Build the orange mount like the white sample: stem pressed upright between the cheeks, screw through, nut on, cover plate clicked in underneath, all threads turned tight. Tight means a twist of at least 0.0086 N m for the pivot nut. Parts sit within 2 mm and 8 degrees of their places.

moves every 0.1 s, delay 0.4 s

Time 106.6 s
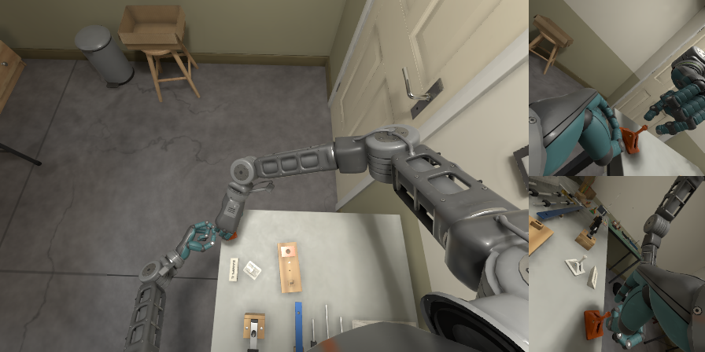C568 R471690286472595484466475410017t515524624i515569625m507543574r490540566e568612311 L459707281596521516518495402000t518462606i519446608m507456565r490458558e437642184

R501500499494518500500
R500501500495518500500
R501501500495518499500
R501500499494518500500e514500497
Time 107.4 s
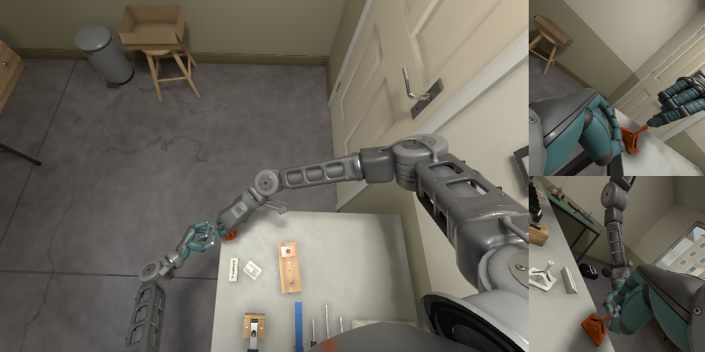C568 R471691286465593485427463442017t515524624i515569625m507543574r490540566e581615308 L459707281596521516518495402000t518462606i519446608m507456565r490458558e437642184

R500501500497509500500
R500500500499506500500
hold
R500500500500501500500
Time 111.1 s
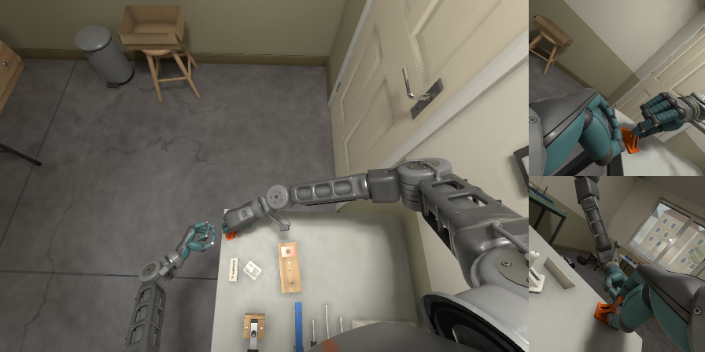C568 R472701288461591487413459471006t515531624i516560625m507544567r490541559e587623299 L459707281596521516518495402000t518462606i519446608m507456565r490458558e437642184

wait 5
Lt500497499i501504497
hold
hold
hold
hold
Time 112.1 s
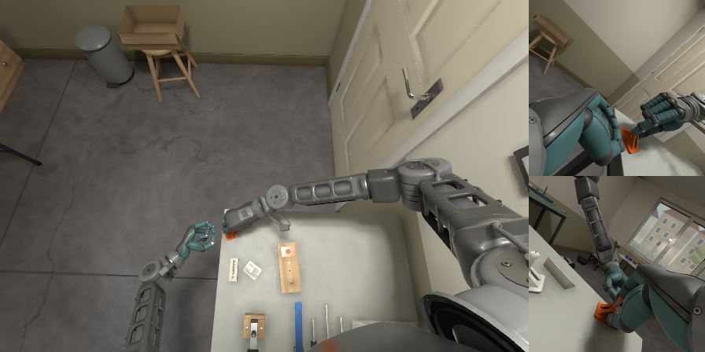C568 R472701288461591487413459471007t515531624i516560625m507545564r490542557e587623299 L459707281596521516518495402000t518462606i519446608m507456565r490458558e437642184

hold
Li500500501
Lt500497498i499500501m500500502r500500501
Lr500500502
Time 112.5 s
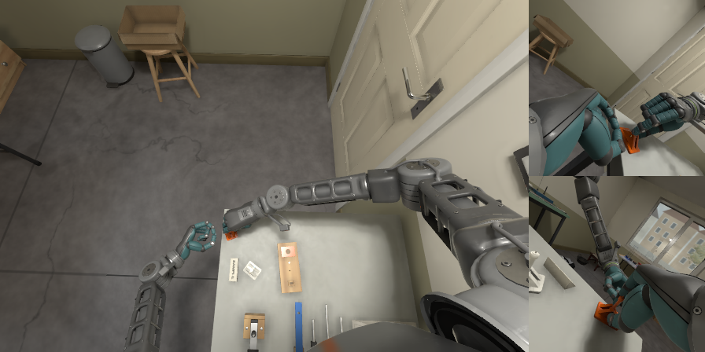C568 R472701288461591487413459471007t515531624i516560625m507545564r490542557e587623299 L459707281596521516518495402000t518463607i520448606m507456565r490458558e437642184

Lm500500502
hold
hold
hold
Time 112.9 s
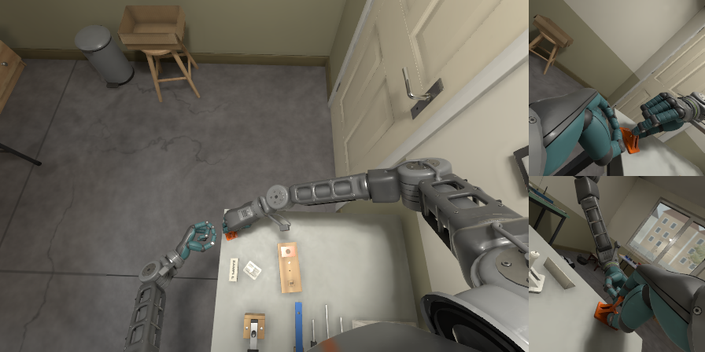C568 R472701288461591487413459471007t515531624i516560625m507545564r490542557e587623299 L459707281596521516518495402000t518463607i520447607m507456565r490458558e437642184

Ri501494499
hold
hold
Ri501494498
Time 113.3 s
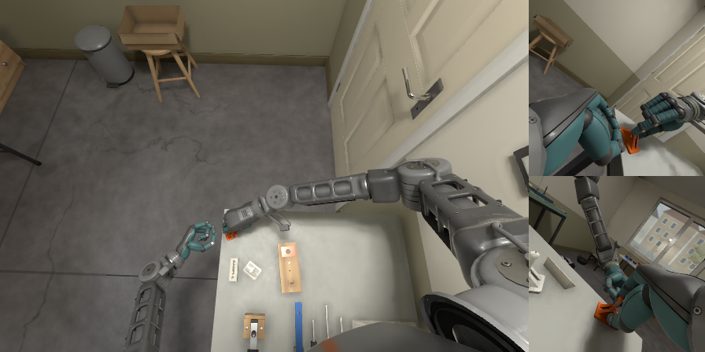C568 R472701288461591487413459471007t515531624i516560625m507545564r490542557e587623299 L459707281596521516518495402000t518462607i519447607m507456567r490458560e437642184

hold
hold
hold
hold
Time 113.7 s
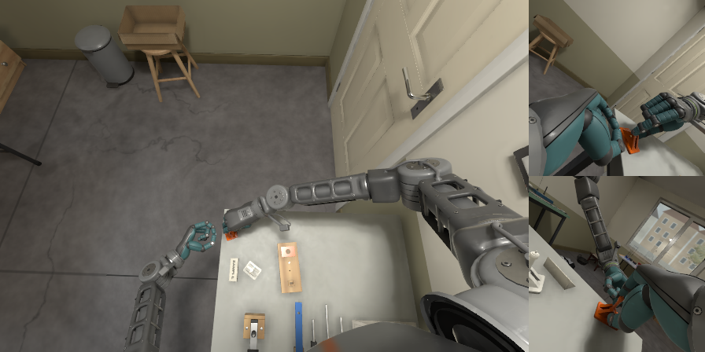C568 R472701288461591487413459471007t515531624i516560625m507545564r490542557e587623299 L459707281596521516518495402000t518462607i519447607m507456567r490458560e437642184

Lt500496498
hold
hold
Rt501506499
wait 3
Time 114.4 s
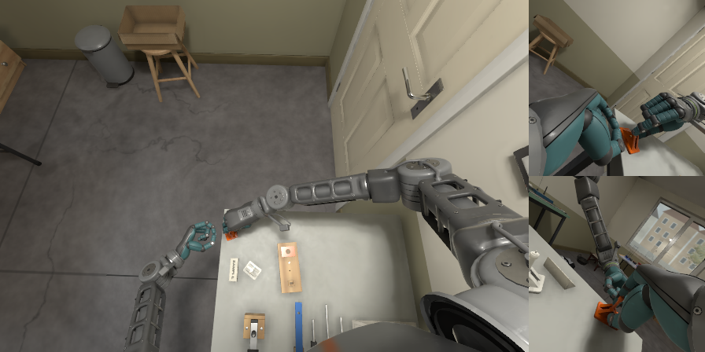C568 R472701288461591487413459471007t515531624i516560625m507545564r490542557e587623299 L459707281596521516518495402000t518461606i519446608m507456567r490458560e437642184

Li501503498m500500499
Lr500500499
hold
hold
hold
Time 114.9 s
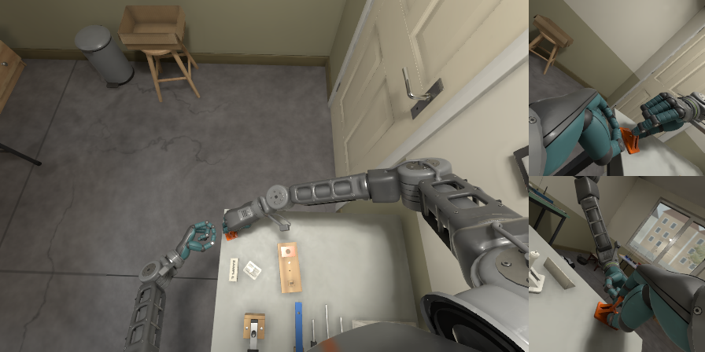C568 R472701288461591487413459471007t515531624i516560625m507545564r490542557e587623299 L459707281596521516518495402000t518461606i519446608m507456567r490458560e437642184

Lt501496498
Lm500500499
Lr500500499
Li500504498
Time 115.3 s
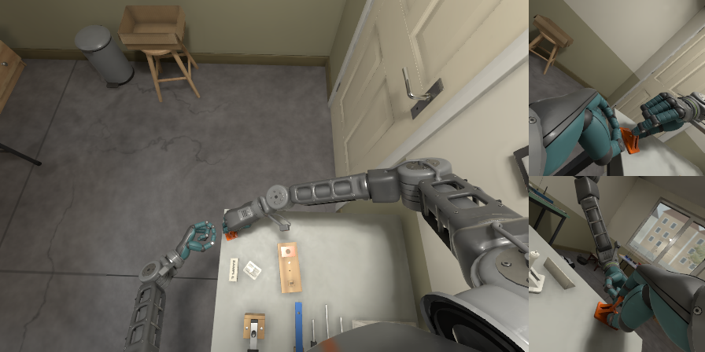C568 R472701288461591487413459471007t515531624i516560625m507545564r490542557e587623299 L459707281596521516518495402000t518461606i519446608m507456566r490458559e437642184

hold
hold
hold
hold
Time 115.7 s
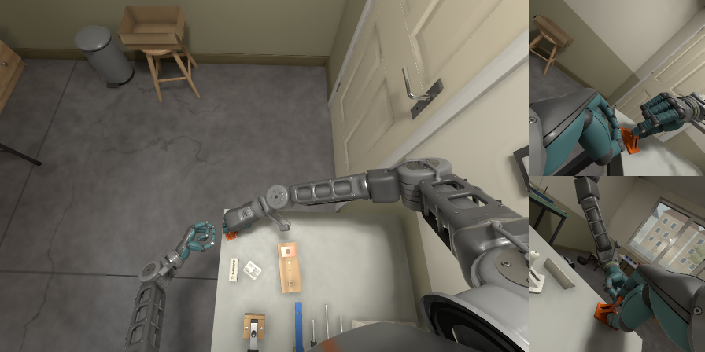C568 R472701288461591487413459471007t515531624i516560625m507545564r490542557e587623299 L459707281596521516518495402000t518461606i519446608m507456565r490458558e437642184

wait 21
L503501499500496499500
L506501499500492499500
L510501497500488500500e513503478
L512500497500486500500
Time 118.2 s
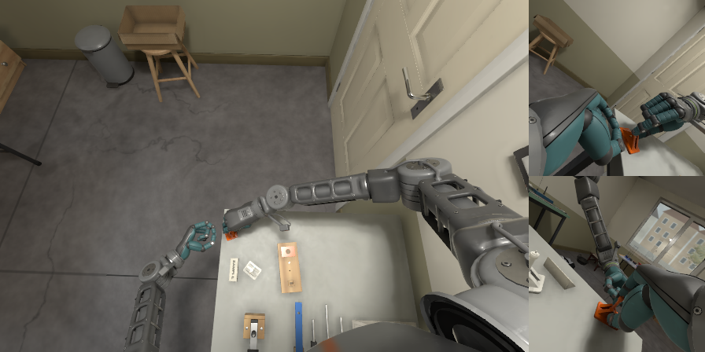C568 R472701288461591487413459471007t515531624i516560625m507545564r490542557e587623299 L459707281596521516518495402000t518461606i519446608m507456565r490458558e437642184

L511500498500489500500
L509499501500493500500
L506499502
R500501500 L504500501
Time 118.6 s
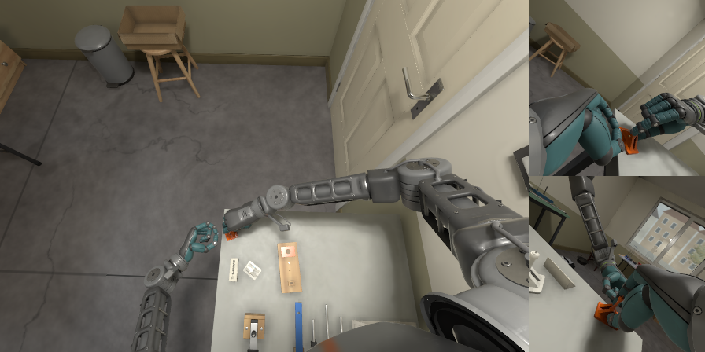C568 R472701288461591487413459471007t515531624i516560625m507545564r490542557e587623298 L462707281594520529530495405000t518461606i519446608m507456565r490458558e443643176

L503501500
hold
hold
L500500500
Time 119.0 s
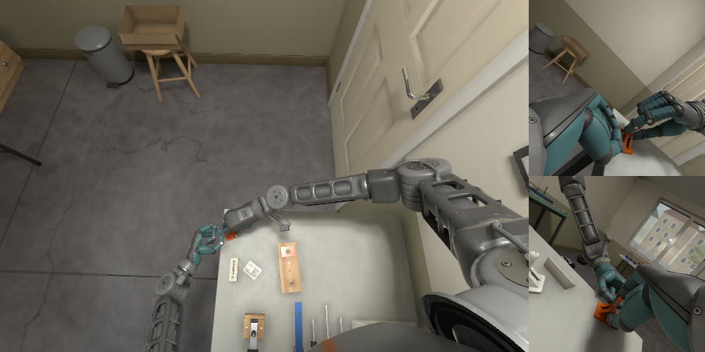C568 R472702288461591487413459471007t515531624i516560625m507545564r490542557e587623298 L465707281591521537539495408000t518461606i519446608m507456565r490458558e446643173

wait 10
Ri500495499
hold
hold
hold
Rt501507498i501493498
L500500500
hold
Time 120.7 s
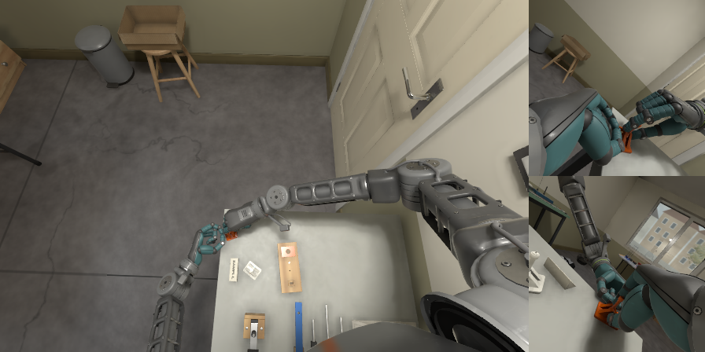C568 R472702287461591487413459471007t515531624i515561625m507545564r490542557e587623298 L466708281591521537539494408000t518461606i519446608m507456565r490458558e447644173

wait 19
Rt500507498
hold
hold
hold
hold
hold
hold
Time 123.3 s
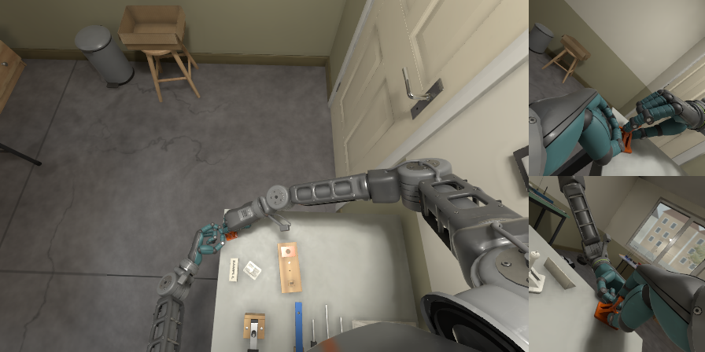C568 R472702287461591487413459471006t515531624i516561625m507545564r490542557e587623298 L466708281591521537539494408000t518461606i519446608m507456565r490458558e447644173

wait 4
L501500500
L502501500
L503501500
L503500500
L502500500
hold
Rt501506499 L501500501
hold
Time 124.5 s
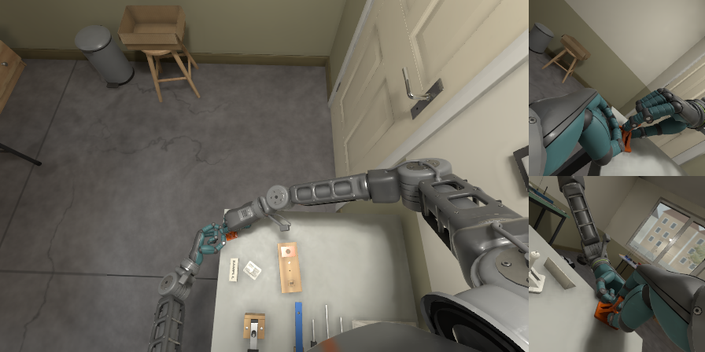C568 R472702287461591487413459471006t515531624i516561625m507545564r490542557e587623298 L466708281591521537539494408000t518461606i519446608m507456565r490458558e447644173

L501500501
Rt501507498
hold
hold
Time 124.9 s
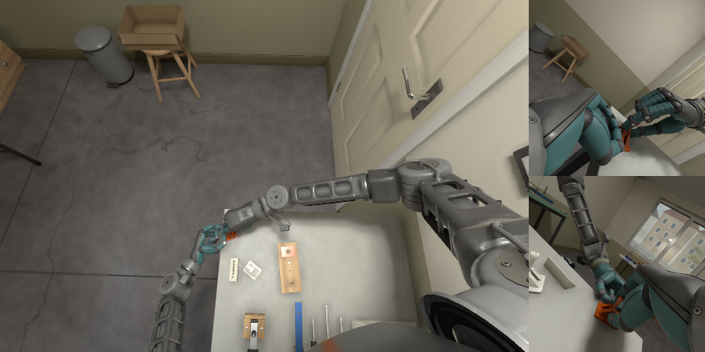C568 R472702287461591487413459471006t515531624i516560625m507545564r490542557e587623298 L467708282591521537539494408000t518461606i519446608m507456565r490458558e448644173

hold
L501500500
hold
L502500500
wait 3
Lt500499499i500501499m500500501r500500501
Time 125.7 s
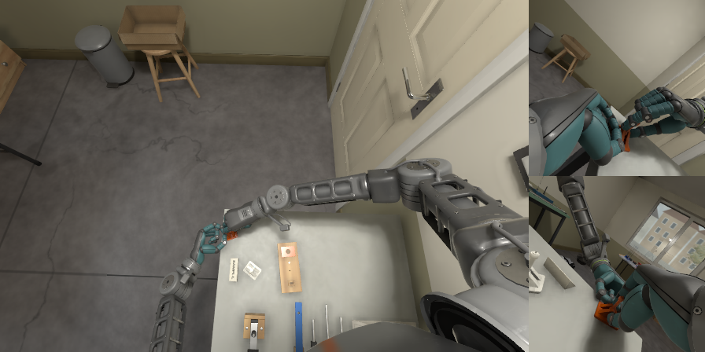C568 R472702288461591487413459471006t515531624i516560625m507545564r490542557e587623298 L467708282591521537539494408000t518461606i519446608m507456565r490458558e448644174

Lt500504500i500495500m500500502r500500502
Lm500500503r500501503
Lm500500503
Lt501502500m500500503r500500502
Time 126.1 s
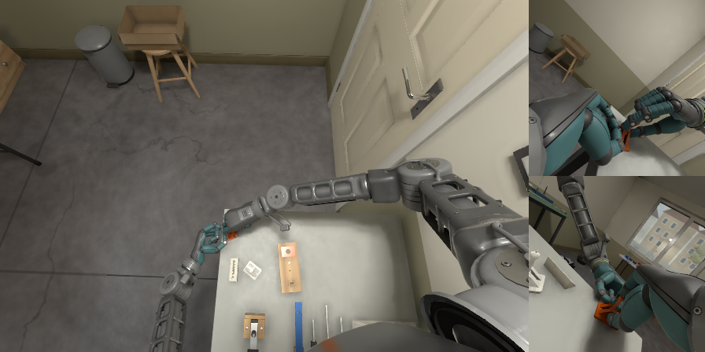C568 R472702288461591487413459471006t515531624i516560625m507545564r490542557e587623298 L467708282591520537539494408000t518461606i519446608m507456565r490458558e448644174

Lt502501500r500500502
Lt502500500i500501500
Lt501497499i500503499m500500501
Lt500493499i501506499r500500501
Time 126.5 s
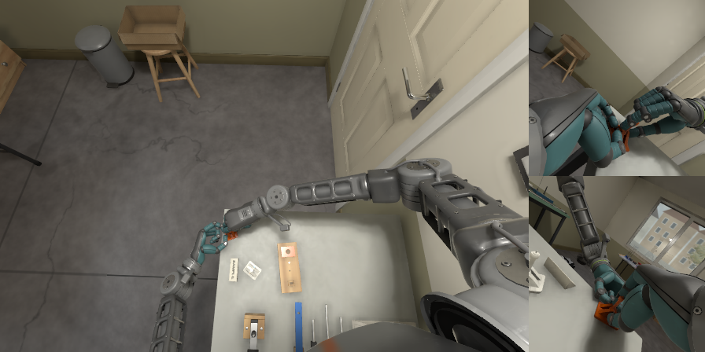C568 R472702288461591487413459471006t515531624i516560625m507545564r490542557e587623298 L468708282591520537538494408002t518465606i519441608m507456569r490459561e448644174

Lt500491498i501508498m500500501
Lt499494499m500500501
Lt498495498r500500501
hold
Lt498494497i501505497m500500501
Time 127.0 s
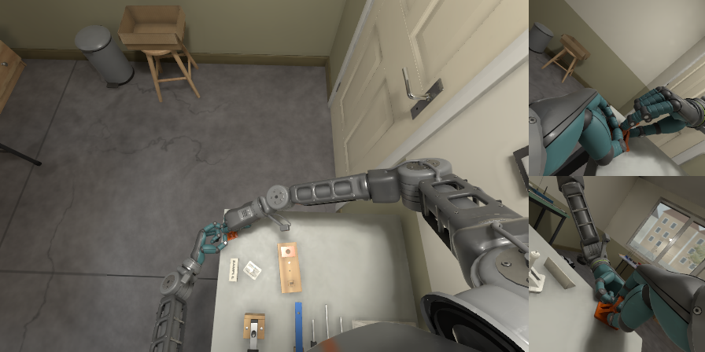C568 R472702288461591487413459471006t515531624i516560625m507545564r490542557e587623298 L468708282591521537539494408000t519462606i519446608m507456571r490459563e448644174

Li502506497
Li502506498
Lt499493498i502506498
Lt499493497
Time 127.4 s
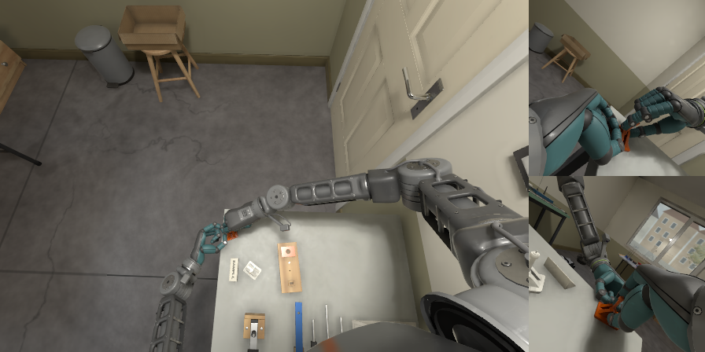C568 R472702288461591487413459471006t515531624i516560625m507545564r490542557e587623298 L467708282591521537539494408000t518461607i519446608m507456571r490459564e448644174

Lt499492497i500506497
Lt496498499i502501499
Lt494500499i504499499
Lt493501499
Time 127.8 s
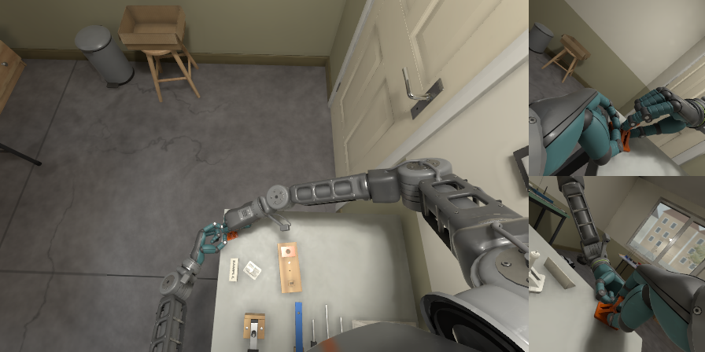C568 R472702288461591487413459471006t515531624i516560625m507545564r490542557e587623298 L467708282591520537539494408000t516461607i522447609m507456572r490459564e448644174

Lt496503499i501496501
Lt501504499i497495501
Lt505504500i493495501
Lt506504501
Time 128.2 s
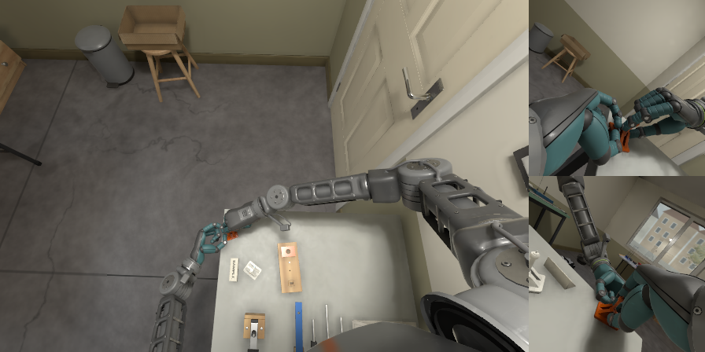C568 R472702288461591487413459471006t515531624i516560625m507545564r490542557e587623298 L467707282591520537539494408000t514461607i525447607m507456572r490459564e448644174

Lt504500500i496501500
Lt502495499i499505499
Lt501492498i501508498
Lt499493498i501507498
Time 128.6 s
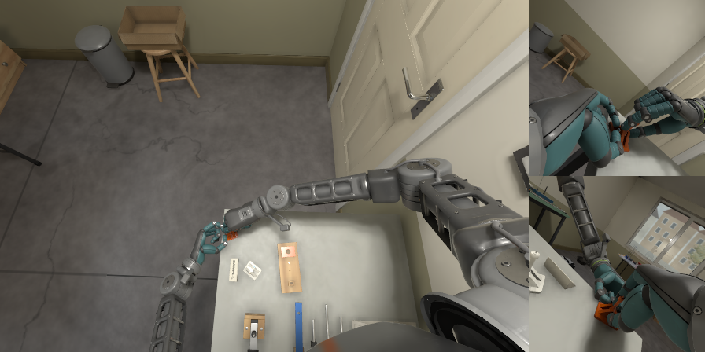C568 R472702288461591487413459471006t515531624i516560625m507545564r490542557e587623298 L468708282591521537538494408000t516464606i521442608m507456572r490459564e448644174

hold
Li501505498
Lt498495498
Lt498494498
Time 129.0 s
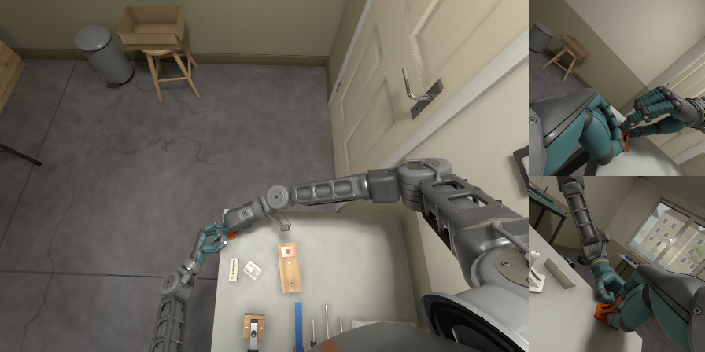C568 R472702288461591487413459471006t515531624i516560625m507545564r490542557e587623298 L468708282591521537539494408000t519461606i519446608m507456572r490459564e448644174

Li502506497
Lt498493497
hold
Lt499493497i500507497
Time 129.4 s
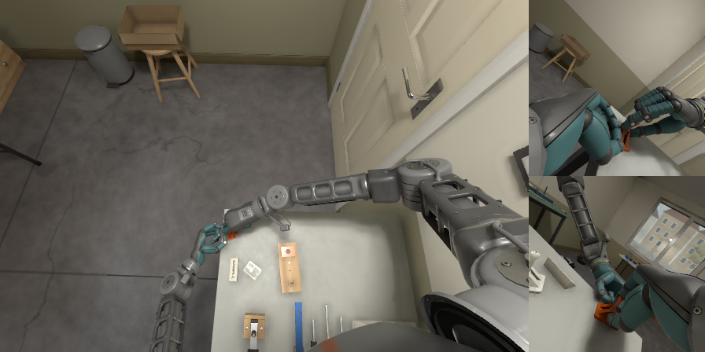C568 R472702288462591487413459471006t515531624i516560625m507545564r490542557e587623299 L467708282591521537539494408000t517461607i519446608m507456572r490459564e448644174

Lt497498499i502502499
Lt495499499i504500499
Lt494501499i504498500
Lt495502499i502497500
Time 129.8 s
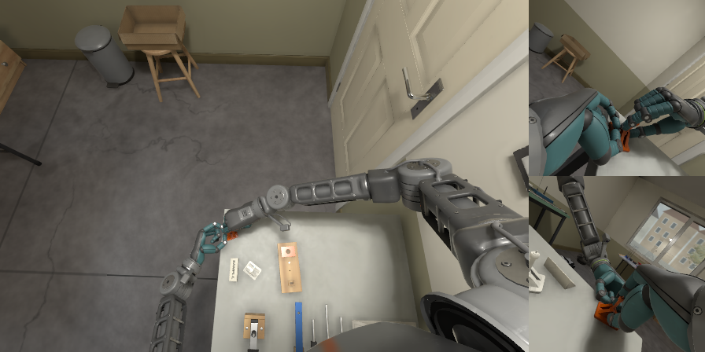C568 R472702288462591487413459471006t515531624i516560625m507545564r490542557e587623299 L467708282591520537539494408000t515461607i522446608m507456572r490459564e448644174

Lt499504499i499495501
Lt503504500i494495501
Lt506504501i492496501
Lt506502501i495500500
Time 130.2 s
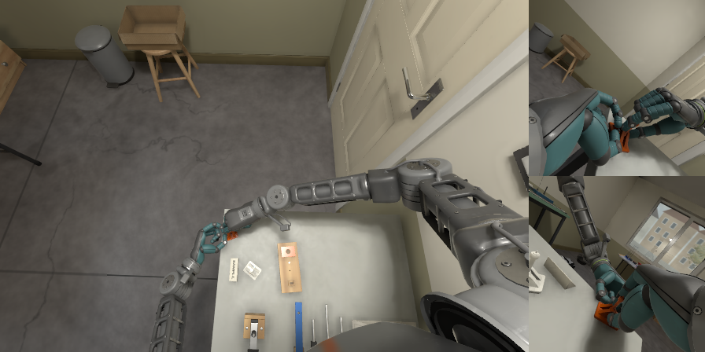C568 R472702288461591487413459471006t515531624i516559625m507545564r490542557e587623299 L467707282591520537539494408000t513461607i526447607m507456572r490459564e448644174

Lt503497499i498504499
Lt501493498i501507498
Lt500492498i501508498
Lt499495499
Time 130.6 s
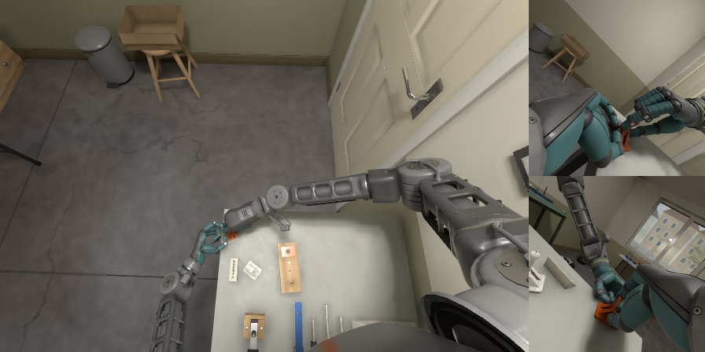C568 R472702288461591487413459471006t515531624i516560625m507545564r490542557e587623298 L468708282591521537538494408001t518465606i519441608m507456572r490459564e448644174

hold
Lt498495498i501505498
Lt498494498i502506498
Lt498494497
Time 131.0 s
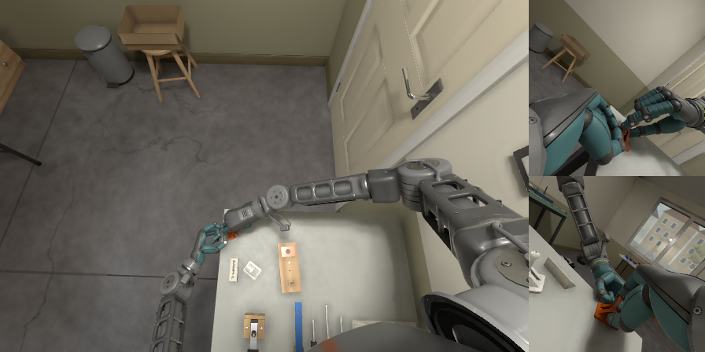C568 R472702288461591487413459471006t515531624i516560625m507545564r490542557e587623299 L467708282591521537539494408000t519461606i519446608m507456572r490459564e448644174

Lt498493497i502506497
hold
Li501506497
Lt499492497
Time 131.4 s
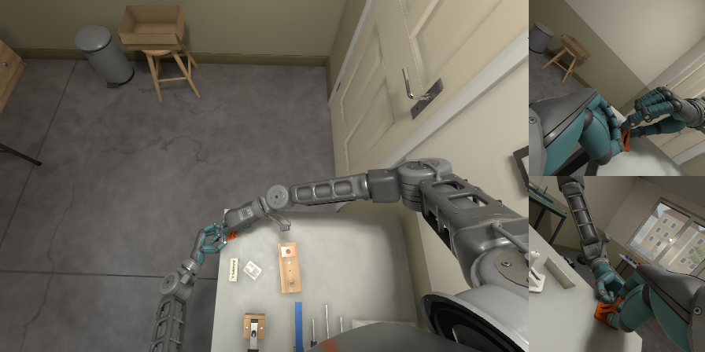C568 R472702288462591487413459471006t515531624i516560625m507545564r490542557e587623298 L467708282591521537539494408000t517461607i520446608m507456572r490459564e448644174

Lt496498499i502501499
Lt493500499i503498499
Lt494501499
Lt497503499i500496500
